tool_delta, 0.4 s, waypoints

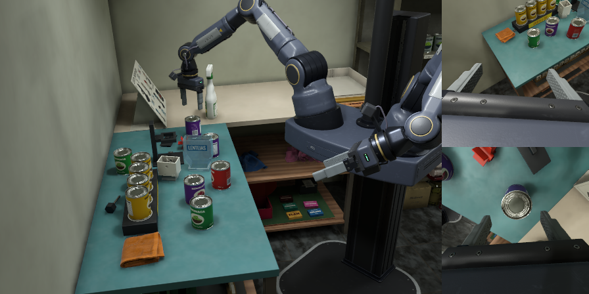R -148 620 1675, 0 100 -1, -75 1 66, 83. L 218 482 841, -83 51 24, 41 24 88, 110. Base. Camera 766, -2 44 90, 100 4 0

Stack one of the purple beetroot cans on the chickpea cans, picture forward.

R500502595499500500500 L500500500500500500500 B500500500
